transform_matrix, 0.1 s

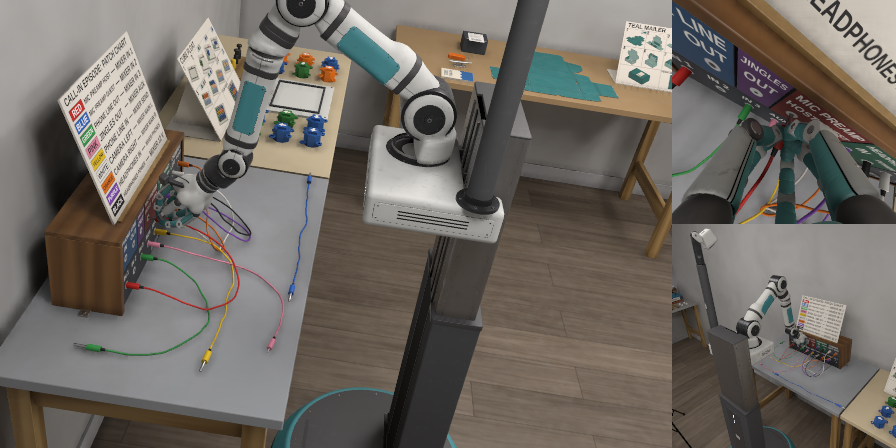R 632 16 147, 66 -2 -75, -26 -94 -20, 4, tips 0 -8 143, 8 -2 143, 4 7 142, -4 14 146, -10 -8 145. Camera 221 1493 1169, 0 -84 -55, -99 -8 13
matrix: 0.703 -0.259 0.662 0.632 -0.328 -0.944 -0.021 0.016 0.631 -0.202 -0.749 0.147; gripper: 0.004; thumb: 0.000 -0.008 0.143; index: 0.008 -0.002 0.143; middle: 0.004 0.007 0.142; ring: -0.004 0.014 0.146; little: -0.010 -0.008 0.145

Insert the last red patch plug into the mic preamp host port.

matrix: 0.702 -0.259 0.663 0.634 -0.328 -0.944 -0.021 0.016 0.632 -0.203 -0.748 0.147; gripper: 0.000; thumb: 0.000 -0.006 0.140; index: 0.001 0.000 0.136; middle: 0.001 0.002 0.136; ring: 0.001 0.001 0.136; little: 0.000 -0.001 0.136
